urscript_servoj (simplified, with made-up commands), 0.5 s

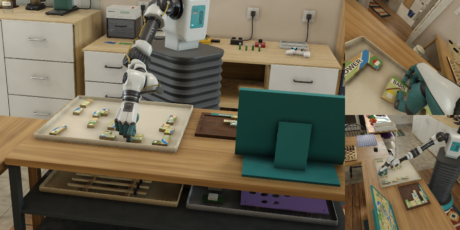R joints 32 44 57 21 -59 29, 492 -670 9, 0 0 -100, 68 -73 0, 12, tips 18 27 107, 18 65 108, 6 44 68, -10 40 61, -21 39 55. Torso joints 282. Base. Camera 1817 -1572 708, -72 60 -35, 63 78 3
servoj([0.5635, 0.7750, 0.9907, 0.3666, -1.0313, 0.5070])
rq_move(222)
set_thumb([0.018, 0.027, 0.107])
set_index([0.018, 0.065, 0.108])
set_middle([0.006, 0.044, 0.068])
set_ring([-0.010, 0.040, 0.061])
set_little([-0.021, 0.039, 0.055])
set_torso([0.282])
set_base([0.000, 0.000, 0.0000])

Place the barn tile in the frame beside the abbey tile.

servoj([0.5543, 0.7957, 1.0639, 0.3766, -1.0956, 0.5297])
rq_move(255)
set_thumb([0.018, 0.037, 0.102])
set_index([0.020, 0.053, 0.102])
set_middle([0.006, 0.044, 0.063])
set_ring([-0.010, 0.041, 0.057])
set_little([-0.021, 0.041, 0.051])
set_base([0.000, 0.000, 0.0003])
